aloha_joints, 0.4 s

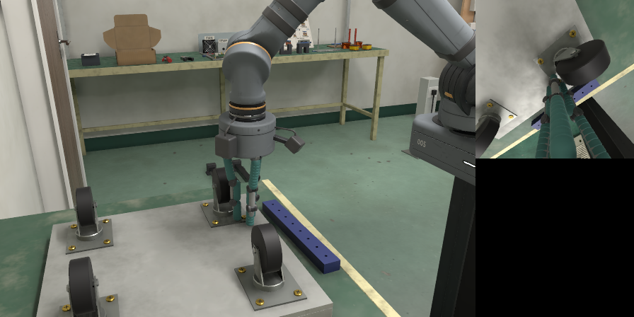R joints -44 62 39 100 -17 46 -32, 541 -31 827, 0 -6 -100, 10 -99 6, 20. Torso joints 696. Base. Camera 754 651 1215, -26 -90 -36, -96 29 -2
[-0.769, 1.090, 0.676, 1.753, -0.296, 0.804, -0.563, 0.15, 0.696, 0.000, 0.000, 0.000]

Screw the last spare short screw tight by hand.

[-0.737, 1.046, 0.570, 1.738, -0.328, 0.948, -0.607, 0.15, 0.696, 0.000, 0.000, 0.000]
